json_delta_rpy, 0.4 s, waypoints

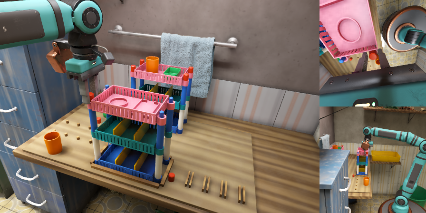R 478 -44 276, 0 0 -100, -97 -24 0, 30. Camera 111 -514 563, 75 46 -48, 55 -84 5

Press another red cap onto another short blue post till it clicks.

{"arm": {"position": {"x": -1.3, "y": -0.6, "z": 2.3}}}
